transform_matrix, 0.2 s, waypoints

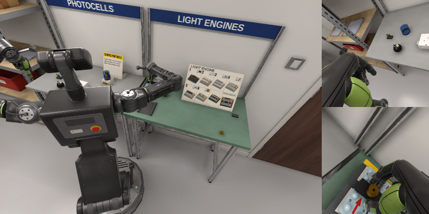R 544 -429 81, 0 -1 -100, 94 -35 0, 30, tips 15 24 124, 24 70 126, 6 69 125, -10 41 62, -22 40 58. L 379 331 334, -1 0 -100, -95 -32 1, 36, tips 15 -12 124, 15 -82 125, 6 -43 74, -10 -40 66, -22 -39 59. Base. Camera -562 -219 870, 68 -20 -70, -23 -97 5
right matrix: 0.351 0.936 -0.004 0.544 0.936 -0.351 -0.005 -0.429 -0.006 -0.002 -1.000 0.081; gripper: 0.030; thumb: 0.015 0.024 0.124; index: 0.024 0.070 0.126; middle: 0.006 0.069 0.125; ring: -0.010 0.041 0.062; little: -0.022 0.040 0.058
left matrix: 0.318 -0.948 -0.005 0.379 -0.948 -0.318 -0.003 0.331 0.001 0.006 -1.000 0.334; gripper: 0.036; thumb: 0.015 -0.012 0.124; index: 0.015 -0.082 0.125; middle: 0.006 -0.043 0.074; ring: -0.010 -0.040 0.066; little: -0.022 -0.039 0.059
base: 0.000 0.000 0.000

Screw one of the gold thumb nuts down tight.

right matrix: 0.018 1.000 0.002 0.546 1.000 -0.018 0.004 -0.430 0.004 0.002 -1.000 0.082; index: 0.024 0.069 0.126; middle: 0.006 0.068 0.125; ring: -0.010 0.041 0.064; little: -0.021 0.039 0.059
left matrix: 0.318 -0.948 -0.006 0.379 -0.948 -0.318 -0.003 0.331 0.001 0.006 -1.000 0.334; index: 0.015 -0.081 0.125; middle: 0.006 -0.044 0.074; little: -0.021 -0.039 0.060
